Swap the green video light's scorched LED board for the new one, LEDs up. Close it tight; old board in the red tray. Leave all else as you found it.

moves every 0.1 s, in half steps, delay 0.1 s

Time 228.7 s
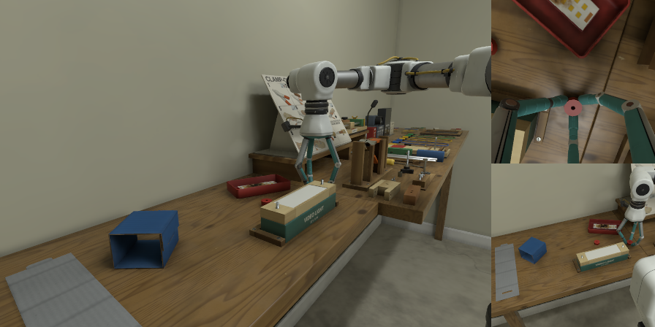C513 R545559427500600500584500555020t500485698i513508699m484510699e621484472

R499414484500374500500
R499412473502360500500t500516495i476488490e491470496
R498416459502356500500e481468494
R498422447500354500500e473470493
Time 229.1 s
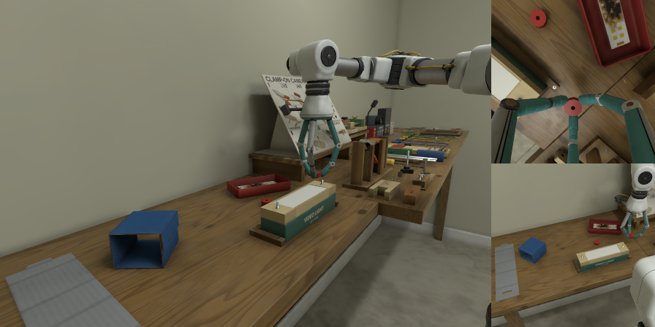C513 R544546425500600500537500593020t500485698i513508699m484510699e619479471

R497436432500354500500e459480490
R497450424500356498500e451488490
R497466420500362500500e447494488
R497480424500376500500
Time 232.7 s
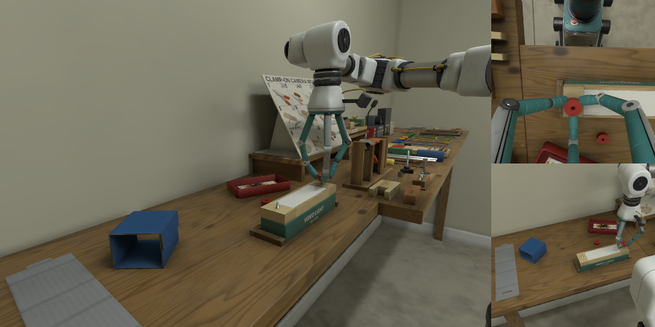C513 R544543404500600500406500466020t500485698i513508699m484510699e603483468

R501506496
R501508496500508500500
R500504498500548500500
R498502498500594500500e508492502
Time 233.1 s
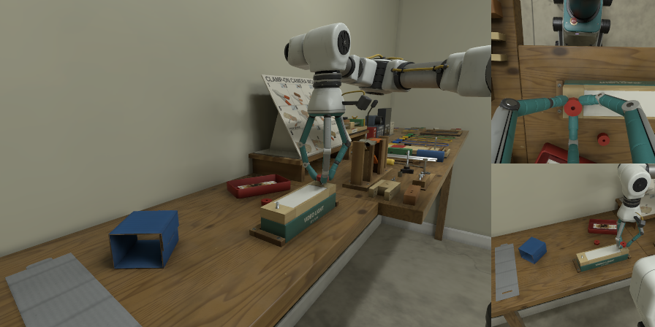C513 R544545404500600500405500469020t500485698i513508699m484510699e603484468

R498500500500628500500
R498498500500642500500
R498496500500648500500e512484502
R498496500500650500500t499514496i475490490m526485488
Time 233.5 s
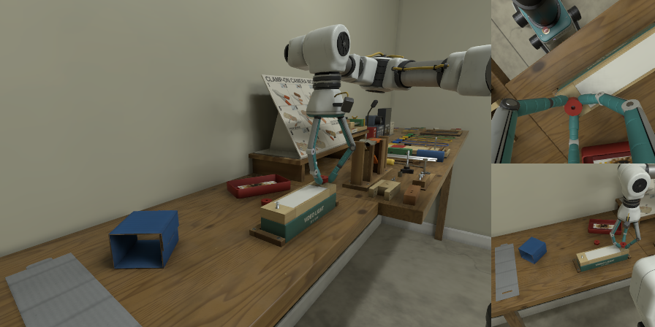C513 R544545404500600500407500538020t500485698i514507699m485510699e604482468

R500496500500650500500
R500498500500648500500
R500496498500648500500t499515495i474492490m525484489e510486502
R500496498500648500500
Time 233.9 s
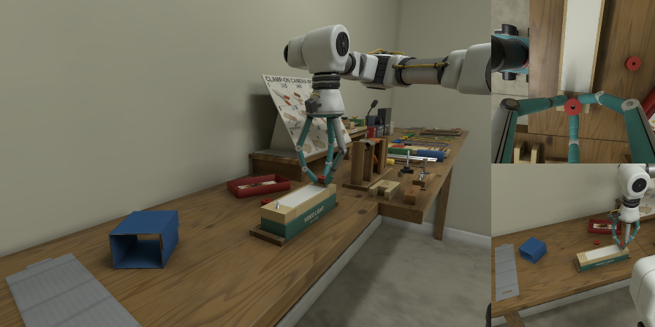C513 R544545404500600500469500595020t500484699i514506699m485510698e604480468

R503496496500648498500
R503496496500648498500t499515495m524485489e506482499
R501496496500648500500
R501496496500648500500
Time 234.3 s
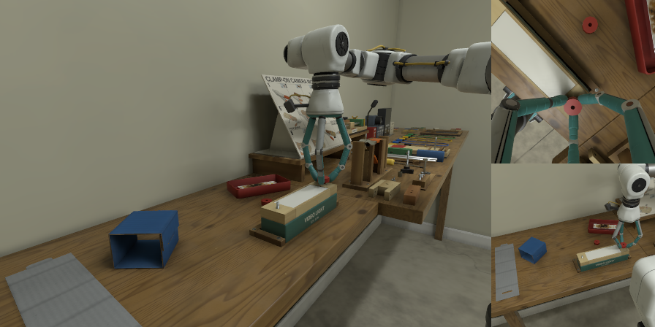C513 R544545404500600500552500586020t500484699i514507699m485510698e605477468

R501496496500648500500e507480497
R499496496500650500500
R499496496500650500500
R499496496500648500500
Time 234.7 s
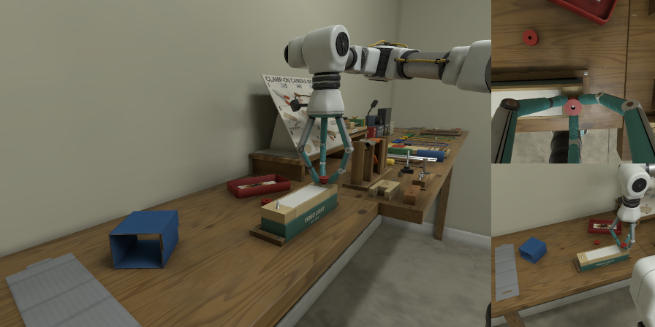C513 R544545405500600500599500516020t500485699i514508699m485510698e605473468

R499496496500648500500t499514495i474492489m524484489e507480497
R497496495500648500500
R497496495500648500500
R497496495500648500500e509478498
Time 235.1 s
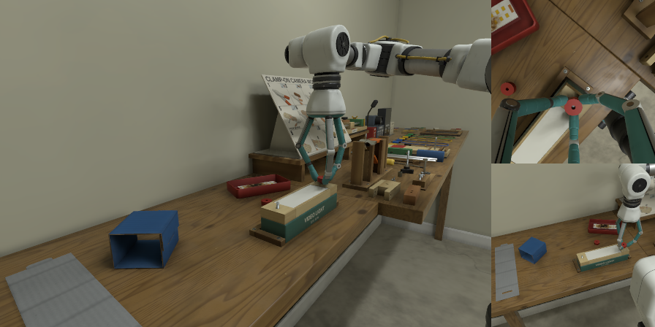C513 R544545405500600500577500436020t500484698i514508699m485510698e606470467

R497496495500650500500
R497496493500650500500t499511497i480494493m518487492
R497496493500648500500t500504499i493498498m507496498
R497496495500640500500t500500499i501500500m500501500e509476496
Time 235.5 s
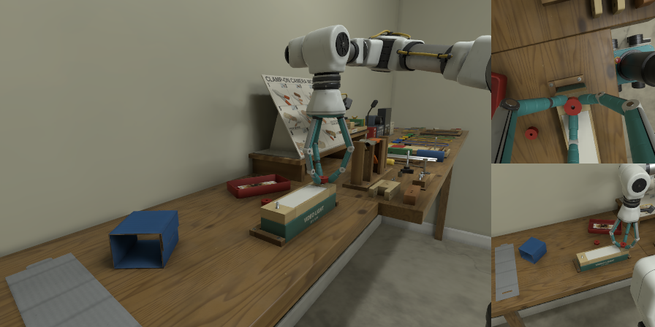C513 R544545405500600500501500400021t500483699i514507699m484509698e606466467

R497496495500600500500t500500499i501501500m499502500
R498496498500548500500t500499500i501502500m498501500
R499496496500472500500t500499500i501503500m498501500
R500498498500410500500t500497500i502503500m497502500
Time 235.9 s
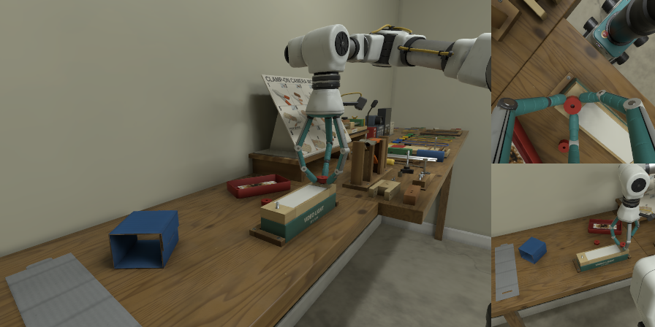C513 R544545404500600500451500413026t500481699i517508699m483511699e606463466

R500498498500370500500m499501500
R500498498500354500500t500498500e507524507
R500498498500350500500i502501500
R501498496500350500500t500499500i502501500m499500500
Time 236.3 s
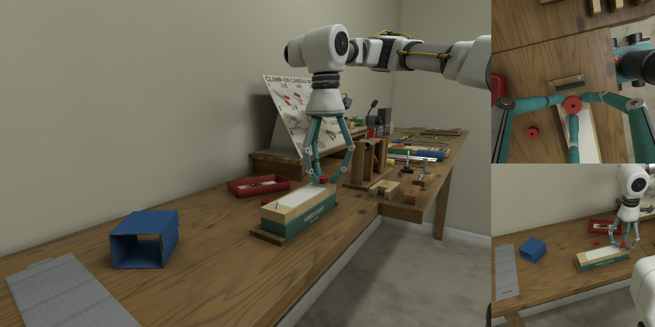C513 R544545405500600500521500402031t500478699i519510699m482512699e606466467

R501500496500350500500t500498501i501501500m498500501
R500500498500350502500i501501500
R500498498500350502500e505522505
R501498496502350500500m499500500
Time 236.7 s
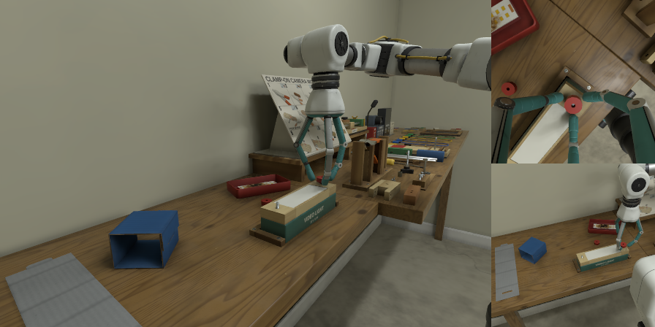C513 R544545404500600499588500453035t500476700i521512699m480512700e606470467

R501496496502348500500
R499498496500348500500
R500498498500350500500e505520505
R500498498500350500500
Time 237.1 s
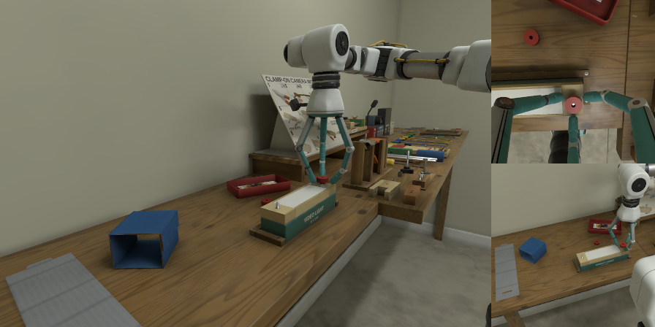C513 R544545404500600500592500538036t500476700i521512699m479512699e605474468

R500498498500350500500
R501498496500348500500e502520502
R501498496500350500500
R501498496500350500500
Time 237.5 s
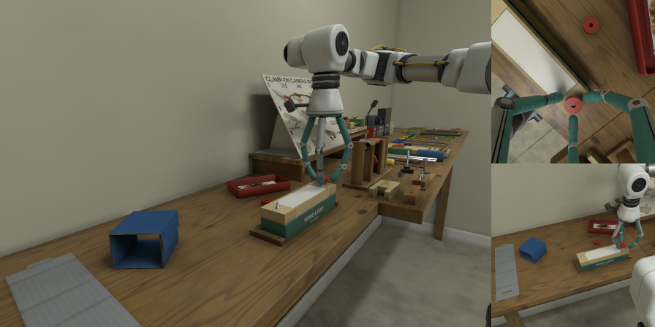C513 R544545405500600500530500595036t500476700i521512699m479512699e604477468

R501498496500350500500e504516503
R498498498500348500500
R498498498500348500500
R500498498500350500500
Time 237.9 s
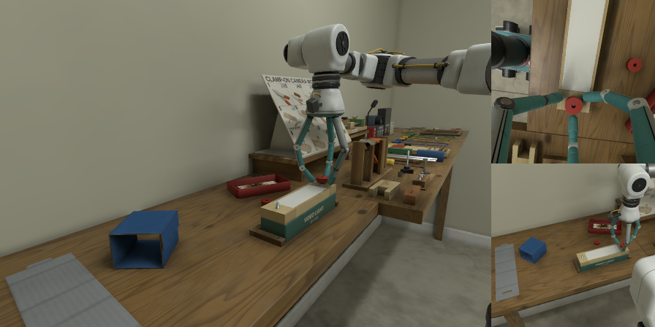C513 R544545404500600500446500584036t500476700i521512699m479512699e604479468

R500500498500350500500e506516503
R500498498500350500500t500503500i498499500m502498500
R501498496500348500500t500506500i496498500m504497500
R501498496500356500500i496498500
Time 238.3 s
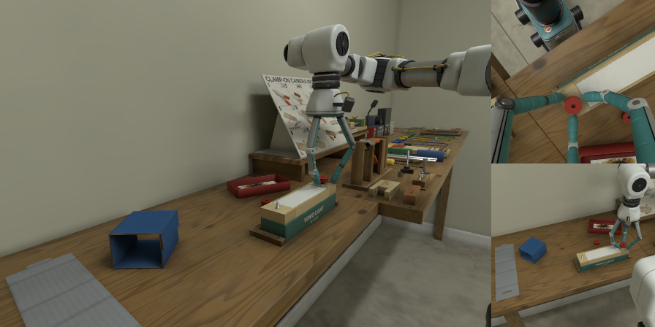C513 R544545405500600500401500513033t500478700i520511699m480511699e604482468

R501498496500398500500t500506500i496498500m504498500
R499498496500446500500i496498500m505498500
R499498496t500504499i496498499m505498499
Rt500511496i487493495m514493495
